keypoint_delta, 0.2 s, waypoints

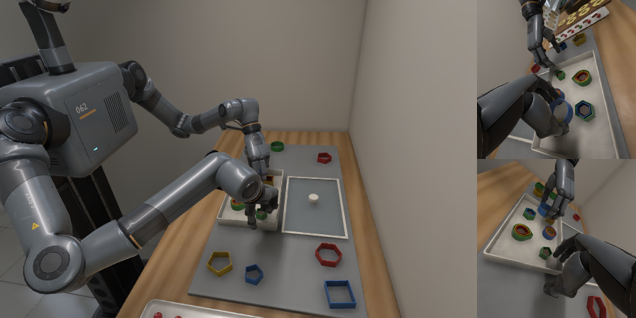R 14 530 551, 0 100 -1, 53 1 85, 56, tips 17 10 123, 27 83 125, 6 83 125, -13 41 66. L 13 528 755, 0 100 1, -30 -1 95, 48, tips 16 -12 124, 26 -78 124, 6 -77 124, -14 -42 56. Base. Camera 606, -5 53 85, 100 9 0

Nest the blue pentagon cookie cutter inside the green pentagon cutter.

R495500475500500494501500504t500500500i500500500m500500500r500500500 L489500484511501487486500512t501487499i499506499m500506499r500500500 B500500500
